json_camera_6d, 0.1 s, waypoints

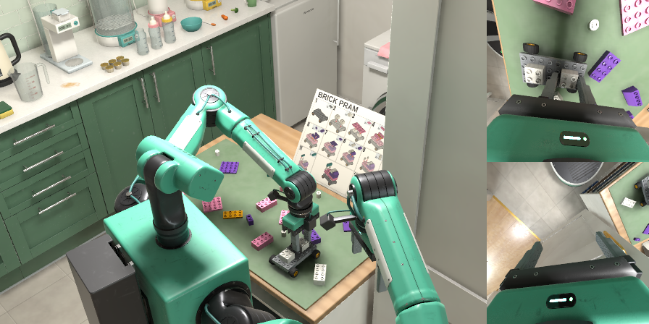R 268 223 1308, 8 81 58, -28 -54 79, 110. L 171 237 1805, 8 81 58, 71 -45 54, 40. Base. Camera 1314, -8 -81 -58
{"right": {"position": [0.268, 0.223, 1.308], "rotation": [-0.957, 0.226, -0.182, -0.279, -0.542, 0.793], "gripper": 0.110}, "left": {"position": [0.171, 0.237, 1.805], "rotation": [-0.701, -0.365, 0.613, 0.709, -0.454, 0.540], "gripper": 0.040}, "base": [0.000, 0.000, 0.000]}

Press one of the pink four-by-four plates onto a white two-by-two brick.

{"right": {"position": [0.267, 0.222, 1.308], "rotation": [-0.958, 0.223, -0.182, -0.277, -0.544, 0.792], "gripper": 0.110}, "left": {"position": [0.170, 0.215, 1.801], "rotation": [-0.710, -0.357, 0.607, 0.699, -0.460, 0.547], "gripper": 0.040}, "base": [0.000, 0.000, 0.000]}
